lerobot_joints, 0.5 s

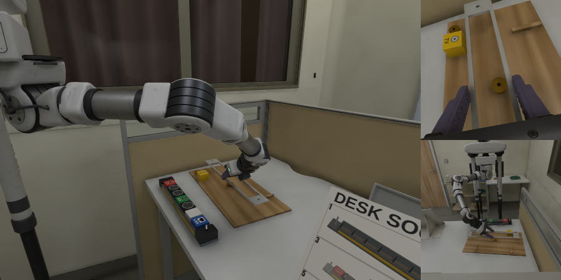R joints 46 94 -125 80 -16 45 -97, 806 45 72, 6 75 -66, 100 -9 -2, 57. Torso joints 673. Base. Camera 326 -648 480, 46 84 -29, 87 -49 -1
{"j1.pos": 46.4, "j2.pos": 94.2, "j3.pos": -124.5, "j4.pos": 80.5, "j5.pos": -16.1, "j6.pos": 44.8, "j7.pos": -97.1, "grip.pos": 52, "t1.pos": 673.3, "forward.pos": 0.0, "left.pos": 0.0, "turn_left.pos": 0.0}

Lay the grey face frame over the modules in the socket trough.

{"j1.pos": 58.6, "j2.pos": 99.9, "j3.pos": -127.7, "j4.pos": 104.0, "j5.pos": -16.9, "j6.pos": 35.4, "j7.pos": -100.7, "grip.pos": 45, "t1.pos": 673.2, "forward.pos": 0.0, "left.pos": 0.0, "turn_left.pos": 0.0}
